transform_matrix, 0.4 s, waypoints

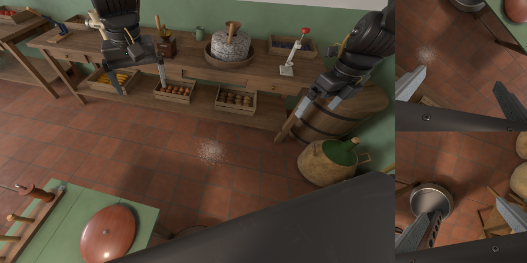R 355 -463 354, 0 0 -100, 0 -100 0, 110. L 527 23 416, 0 0 -100, 0 100 0, 110. Base. Camera 122 -22 703, 58 -17 -80, -28 -96 0
right matrix: 1.000 0.000 -0.001 0.355 0.000 -1.000 0.001 -0.463 -0.001 -0.001 -1.000 0.354; gripper: 0.110
left matrix: -1.000 0.000 0.000 0.527 0.000 1.000 0.001 0.023 0.000 0.001 -1.000 0.416; gripper: 0.110
base: 0.000 0.000 0.000

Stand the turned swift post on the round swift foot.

right matrix: 1.000 0.000 0.000 0.355 0.000 -1.000 0.000 -0.462 0.000 0.000 -1.000 0.353
left matrix: -1.000 0.000 0.000 0.527 0.000 1.000 0.000 0.024 0.000 0.000 -1.000 0.416
base: 0.000 0.000 0.219
